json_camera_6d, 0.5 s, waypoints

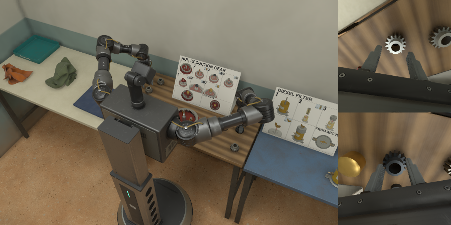R 440 92 1927, 7 66 75, -8 75 -66, 46. L -150 -198 2178, 6 66 75, 92 -32 21, 54. Base. Camera 1565, -6 -66 -75
{"right": {"position": [0.440, 0.092, 1.927], "rotation": [0.995, 0.016, -0.103, -0.080, 0.751, -0.656], "gripper": 0.046}, "left": {"position": [-0.150, -0.198, 2.178], "rotation": [-0.377, -0.678, 0.630, 0.924, -0.321, 0.208], "gripper": 0.054}, "base": [0.000, 0.000, 0.000]}

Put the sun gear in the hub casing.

{"right": {"position": [0.440, 0.093, 1.927], "rotation": [0.995, 0.016, -0.103, -0.080, 0.752, -0.654], "gripper": 0.001}, "left": {"position": [-0.150, -0.198, 2.178], "rotation": [-0.378, -0.678, 0.631, 0.924, -0.321, 0.208], "gripper": 0.054}, "base": [0.000, 0.000, 0.000]}
